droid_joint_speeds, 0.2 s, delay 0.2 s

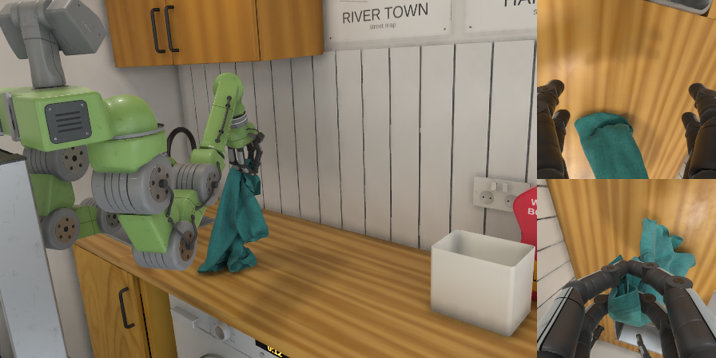R joints -29 25 82 28 114 154 -41, 567 63 1223, 30 14 -94, -95 -4 -31, 0, tips 18 -3 147, 18 6 148, -18 6 147, -18 -11 148. L joints 25 -21 89 66 78 -160 -121, 481 350 1101, 31 2 -95, 94 15 30, 126, tips 18 74 147, 18 -74 147, -18 -74 147, -18 74 147. Torso joints 756. Base. Camera -300 -1005 1567, 64 72 -27, 74 -67 -8

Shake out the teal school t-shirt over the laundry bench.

[0.03, 0.42, -0.06, -0.12, -0.03, 0.00, -0.05, 1.00, 0.000, 0.000, 0.000, 0.000, 0.000, 0.000, 0.000, 0.000, 0.000, 0.000, 0.000, 0.000, 0.00, 0.00, 0.00, 0.00, 0.00, 0.00, 0.00, 0.00, 0.000, 0.000, 0.000, 0.000, 0.000, 0.000, 0.000, 0.000, 0.000, 0.000, 0.000, 0.000, 0.000, 0.000, 0.000, 0.00]
